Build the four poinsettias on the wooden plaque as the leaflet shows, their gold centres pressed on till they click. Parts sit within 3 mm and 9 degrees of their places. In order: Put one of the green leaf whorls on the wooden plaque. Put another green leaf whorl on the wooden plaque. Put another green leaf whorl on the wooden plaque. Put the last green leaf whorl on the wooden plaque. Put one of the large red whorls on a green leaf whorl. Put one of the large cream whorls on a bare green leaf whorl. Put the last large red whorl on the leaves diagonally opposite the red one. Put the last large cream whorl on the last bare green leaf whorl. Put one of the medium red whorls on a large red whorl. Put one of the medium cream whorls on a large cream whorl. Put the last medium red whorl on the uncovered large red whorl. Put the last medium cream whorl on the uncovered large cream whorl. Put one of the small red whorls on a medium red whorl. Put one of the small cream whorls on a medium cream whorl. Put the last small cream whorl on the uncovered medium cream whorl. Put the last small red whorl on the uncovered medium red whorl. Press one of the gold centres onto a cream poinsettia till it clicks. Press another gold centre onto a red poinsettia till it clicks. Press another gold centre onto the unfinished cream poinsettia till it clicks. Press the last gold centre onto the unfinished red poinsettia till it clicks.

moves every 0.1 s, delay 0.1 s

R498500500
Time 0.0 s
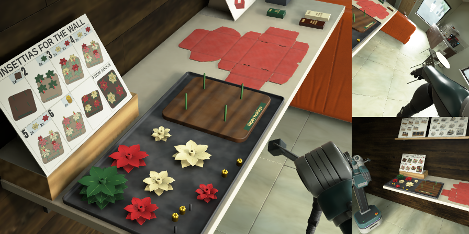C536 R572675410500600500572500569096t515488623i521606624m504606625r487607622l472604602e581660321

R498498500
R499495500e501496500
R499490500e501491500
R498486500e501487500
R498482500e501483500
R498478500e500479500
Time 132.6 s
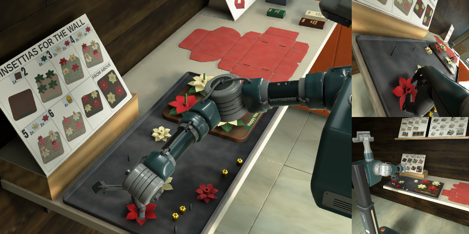C536 R475731464500600500497500600014t517526606i517567607m507543574r490540566l478539559e531665498

R502510500
R501509500e503509498
Re502508498
R501503499i500500501
hold
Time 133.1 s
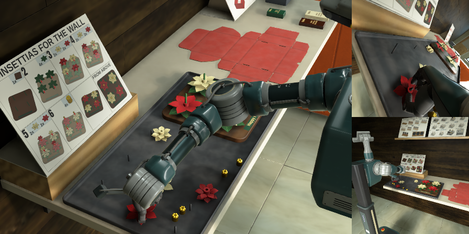C536 R476734464500600500497500600014t517527606i517567607m507543574r490540566l478539559e532668497

Ri500501502
hold
Rt500502500i500499501
Rt500505501i500496501
R501502498
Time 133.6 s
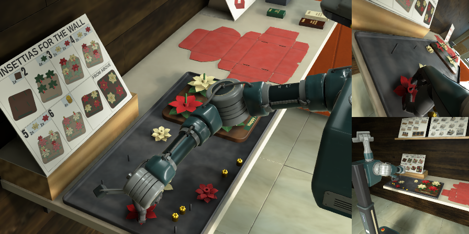C536 R475734464500600500497500600013t517527606i518567607m507543574r490540566l478539559e532669497

Rt500502500i500496500
Rt500497500i500496501
Ri500496501
Ri500496501
Rt500499500i500500501
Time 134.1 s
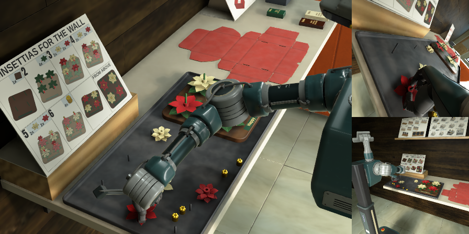C536 R475735464500600500497500600008t517529606i518560608m507543574r490540566l478539559e532669497

Rt500503499i500498499r500500499l501500500
Rt501506498i501496497m500500497r500500497l501501498
R501500499t501507497i501494496
R501495499i501494497m500500497r500500497l501500497
R501487500t500506498i501492497m500500497r500500497l500500498
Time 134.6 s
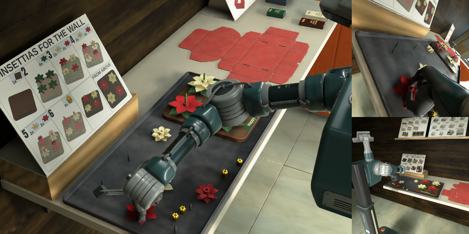C536 R476735464500600500497500600005t518531606i518559607m507543571r490540563l479540557e532669497

R501476499m500500497r500500497l500500498
R501467501i502491496m500500497r500500497l500500498
R503464509e498472514
R506465520t501506496m500500497r500501497l500501498e501460524
R510471534e506454532
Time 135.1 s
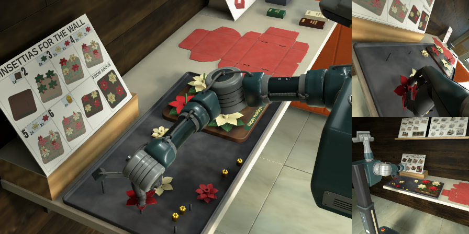C536 R476722465500600500497500600004t517532607i519559608m507543567r490540559l479540554e531662501

R514477545m500500497l500501498e514460538
R515483551e521473540
R516488552t500506496m500501498r500501499l500501499e526478540
R515492553e526478536
R515493553
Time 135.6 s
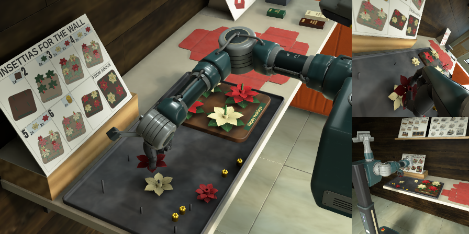C536 R483711491500600500497500600005t518532607i519559608m507544563r490541557l478542552e539644520

R515495552m500501500r499501499
R516497552e533492530
R515498553e533493527
R516498553e533494524
R516499553e535496523
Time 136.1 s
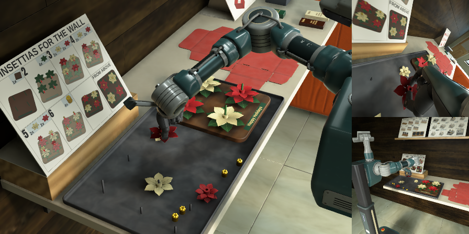C536 R491709519500600500497500600005t518532607i519559608m507545563r490542556l478542551e556637537

R516499552e534499520
R515499552e534503518
R515499552
R515499553
R516499553
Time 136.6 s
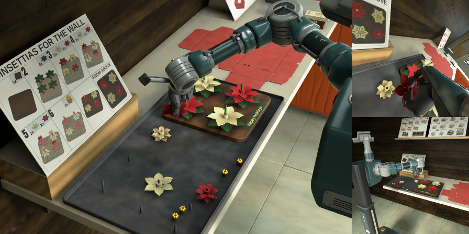C536 R499709547500600500497500600005t518532607i519559608m507545563r490542556l478542551e574637547

R516499552e527501509
R515499551e523500507
R512501543e515499504
R510503532e512503503
R506505519e507505502
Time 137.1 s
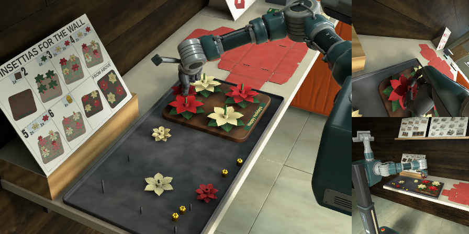C536 R506710573500600500497500600005t518532607i519559608m507545563r490542556l478542551e587637551

R504505509e502503500
R502505501
R500501499
hold
hold
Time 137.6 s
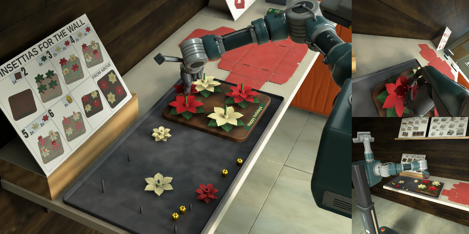C536 R507712577500600500497500600005t518532607i519559608m507545563r490542556l478542551e588639552

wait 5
R501500497500501500500
R502502496500503500500
R502504496500505500500
R502505497
R501505498
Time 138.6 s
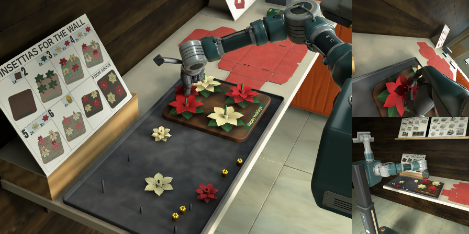C536 R507713576500600500502500600005t518532607i519559608m507545563r490542556l478542551e587639551

R501505499
R501505499
hold
hold
hold
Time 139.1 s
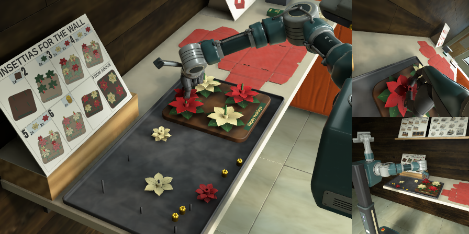C536 R507716576500600500502500600005t518532607i519559608m507545563r490542556l478542551e587640551

R501504498
R501509499t500504497i500493497r500501500
R500516499t500503497i500494497
R500518498t500502498
R501515498i501495498
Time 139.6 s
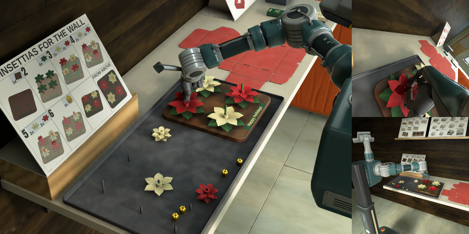C536 R507721576500600500502500600005t518532607i518559608m507545563r490543556l478542551e586642551

R501507499t500501498
Rm500500501
Ri501496498m500499501r500500501
R500500498m500499502l501499501
Rr500499501
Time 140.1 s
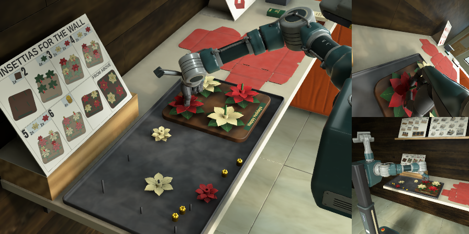C536 R507724576500600500502500600005t518532606i518559608m507545564r490543557l478542551e585644551

Rt499501499i500497499
R501500499500499500500t500501500i500499500m500500499r500500499l500501500
R501500499500498500500t500499500i500501500r500501499
Rt500498500l500501499
Rt500497500i500502500
R500498499t500497500i500503500
R500496498t500494500i499508500m500500502r500499501l500499501
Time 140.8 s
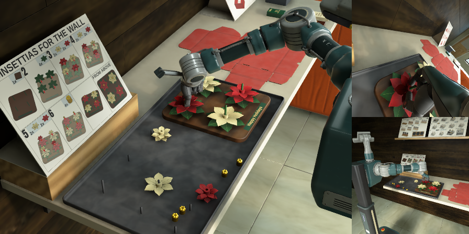C536 R507724576500600500500500600008t518530606i518560608m507544564r490543557l478542551e586644551

R500493498t499495500i498508500m500499506r500498504l500498503
R501490498t499499500i499504500m500499507r500499504l501498505
R501486499m500500506r500499503l500499504
R500482498i500499500m499500504r500500502l500500503e502490501
R498476491r500500502
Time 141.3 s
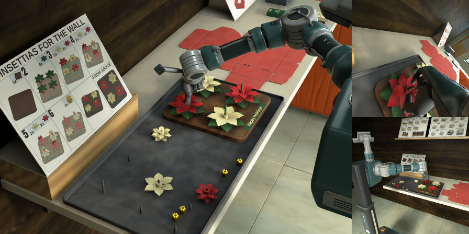C536 R507720576500600500500500600015t517526606i517568608m507543571r490541561l478540556e587643551

R496474481m500500502r500500502l501500502
R493482465r500500502
R488490451500499500500r500500502
R486497442r500500502l500499501e477497493
R486500441
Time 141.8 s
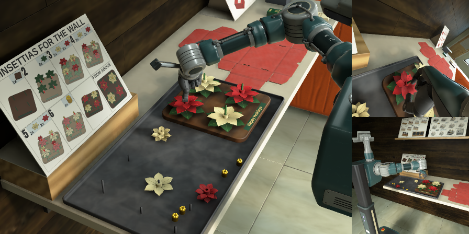C536 R504711563500600500500500600015t517526606i517568608m506543574r490541564l479540558e584639551

R486501441500499500500r500499501
R486502442r500499501
R486502442500499500500e466502484
R486503442
R487505442
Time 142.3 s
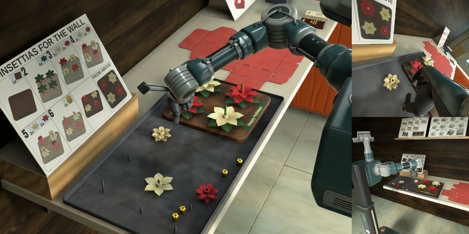C536 R497712534499600500498500600015t517526606i517568608m506543574r490540566l478539559e568639545

R487507442500499499500
R487510443e465509474
R486512444500499500500e465511470
R487519446e467515468
R489525451e471520468
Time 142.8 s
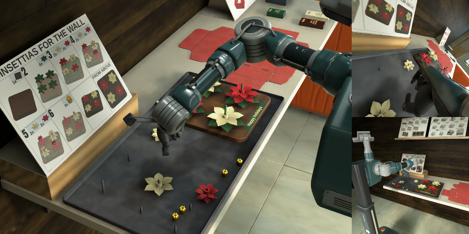C536 R490716504500600500497500600015t517526606i517568608m506543574r490540566l478539559e549644531

R493529466500499500500e480521475
R496528481e490517485
R499523493
R500516497
R501507499
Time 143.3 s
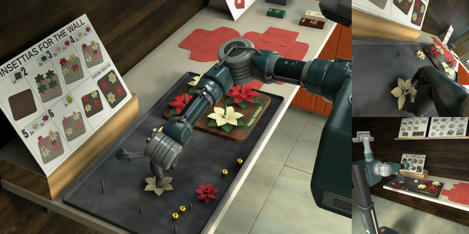C536 R486729489500600500496500600015t517526606i517568608m506543574r490540566l478539559e540653520

R501502499
hold
hold
R501503499
R501506500
R501508500
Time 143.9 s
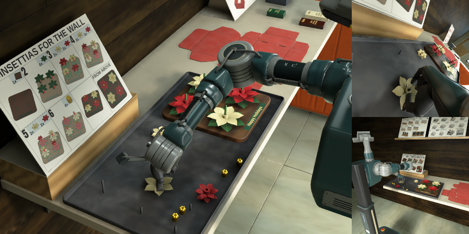C536 R486732489500600500496500600015t517526606i517568608m506543574r490540566l478539559e540654520

R501507499
R501505498
hold
hold
Rt501504500i501495500
hold
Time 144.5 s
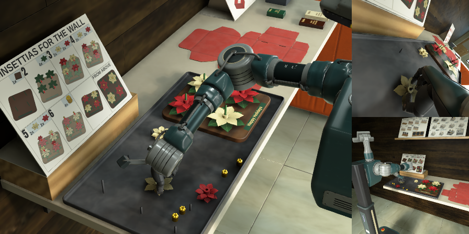C536 R486734490500600500496500600014t517526606i517568608m506543574r490540566l478539559e540656520

Rt500504500i500495500
Ri500496500
Rt500502500i500496500
Rt500497500i500496500
Rt500499500i500499500
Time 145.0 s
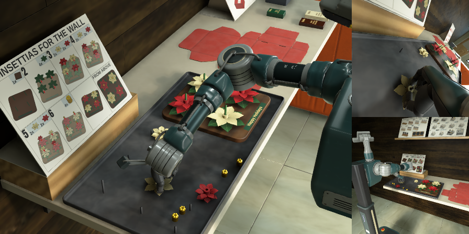C536 R486735489500600500496500600006t517531606i518560608m506543574r490540566l478539559e540656519

Rt500503499i500498499m500500499r500500499l501500499
R500500499t501507498i501495497m500500497r500500497l501501497
Rt501507497i501494496
R500497499t501507497i502492496m500500497r500500497l501500497
R500491499m500500497r500500497l500500498
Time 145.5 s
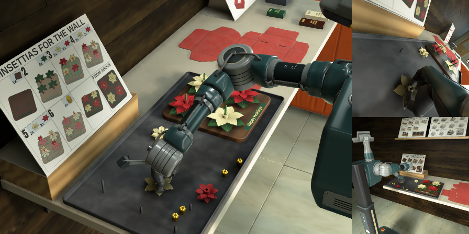C536 R486735489500600500496500600005t518532606i518560607m507543571r490540563l479540557e540656520

R500481499m500500497r500500497l500500498
R500471499i501492496m500500497r500500497l500501498
R504465504e505479510
R511463512m500500497r500501497l500501498e511476517
R520467524e521478526
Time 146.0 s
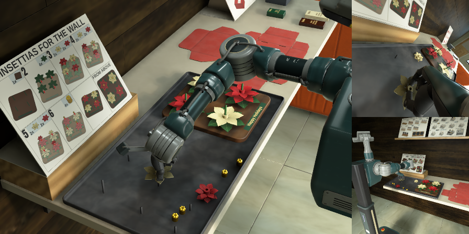C536 R487724490500600500496500600004t518532607i519559608m507543567r490540559l479540553e541650522

R528475535m500500497l500501498e532481534
R533482542m500501498r500501499e539484536
R535488545e545489536
R535491545e548492533
R536493545m500501499r499501499e551491529
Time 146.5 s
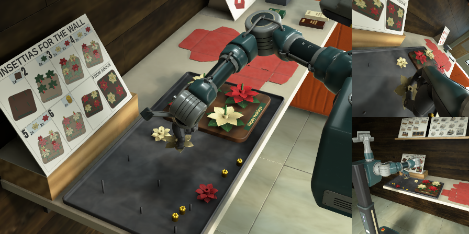C536 R503712511500600500496500600005t518532607i519559608m507544563r490541557l478542551e559641539

R536495545500501500500e554492526
R536497546e556494522
R536498546
R536499546
R536499546
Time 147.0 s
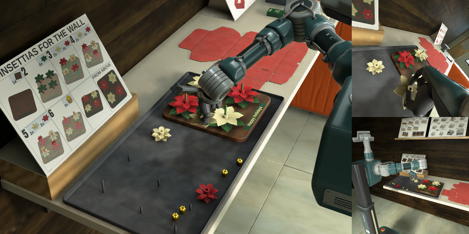C536 R521710536500600500496500600005t518532607i519559608m507545563r490542556l478542551e587637551

R536499546
R533501541
R527502533501501499500e539501499
R518504522e525500499
R509506512e513501499
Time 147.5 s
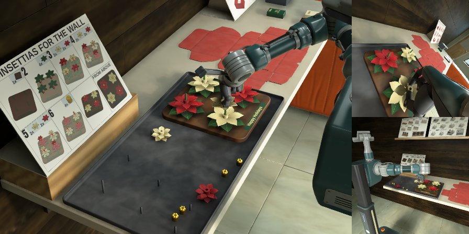C536 R537710557500600500497500600005t518532607i519559608m507545563r490542556l478542551e614639553

R504506504e507501500
R502503501
hold
hold
hold
R500500498500501501500
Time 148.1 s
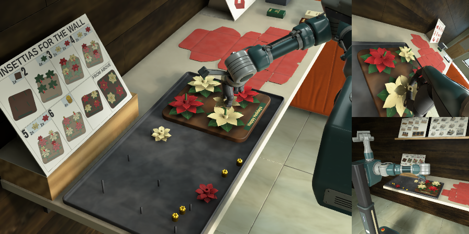C536 R539713559500600500497500600005t518532607i519559608m507545563r490542556l478542551e617639553

R500502498500502501500
R501503498500502500500
R501504499
R501505499
R500506499
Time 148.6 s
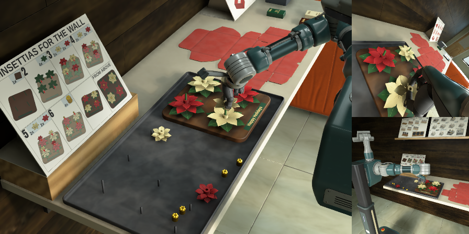C536 R539714559500600500500500600005t518532607i519559608m507545563r490542556l478542551e616639553

R500504498
hold
hold
R500503499
R500509499i500494498r500501500
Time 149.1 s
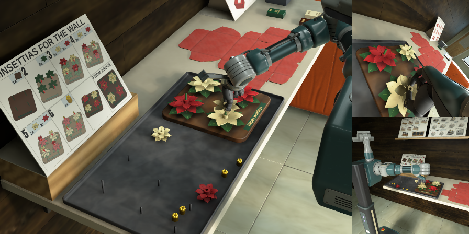C536 R539716559500600500500500600005t518532607i519559608m507545563r490542556l478542551e615640553

R501515499t500505497i500495498
R501518499t500504497
R501514499t500503498i501495498
R501508499i501496498m500500501
Rt500502498
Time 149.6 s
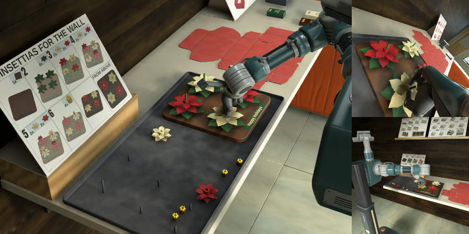C536 R539723559500600500500500600005t518532606i518560608m507545563r490543556l478542551e613642554

Rm500499501r500500501l500500501
Rm500499501
Rm500499501
Rt499501499i500497499m500500501
Rt500501500i500499500m500501500
Rt500499500i500501500
Rt500498500m500500499
Rt500498500i500502500
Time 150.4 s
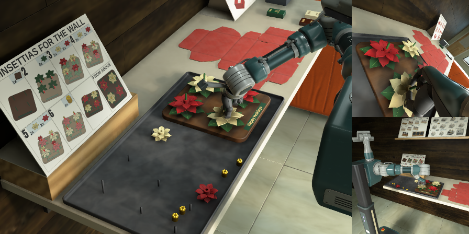C536 R539723559500600500500500600006t518532607i518560608m507545564r490543557l478542552e613642553

R500498498t500497500i500503500
R500496498t499494501i499507500m500499502r500499501l500499501
R500493499t499496500m500499505r500500502l501498503
R500491499m500499507r500497504l500499502
R500487498m500500506r500498506l501498503
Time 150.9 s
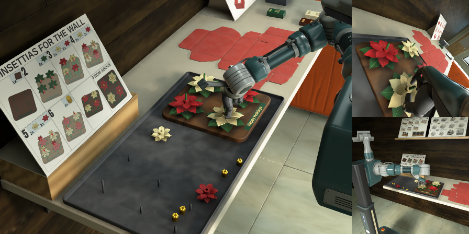C536 R539722559500600500500500600015t517526607i518567608m507544566r490542558l478540553e614642553

R500483497t500501500m500500505r500499505l501498503
R499477493500498500500
R497475485500495500500r500500502l500500502
R492481469500493500500m500500501e494492500
R489490455500492500500r500500501l500500501e481493501
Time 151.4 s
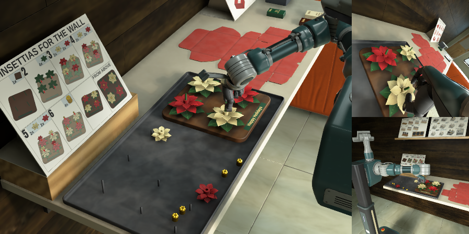C536 R538713557500600500496500600014t517526607i517568608m507543573r490540565l479538557e616640553

R486496447500491500500l501500501e471495501
R487499446500490500500
R487500446500491500500l500501501
R488501447500491500500
R487502446500491500500e457502495
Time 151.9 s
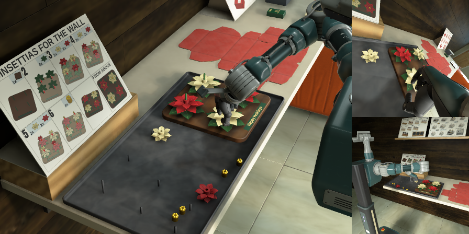C536 R532710532500600500481499598014t517527607i517568608m507543574r490540566l479539559e601638554

R487503446500491500500e453503491
R487504446500491500500e451503488
R487505447499491499500e450506484
R487507447499491500500e452509480
R488511448500490500500e453515476
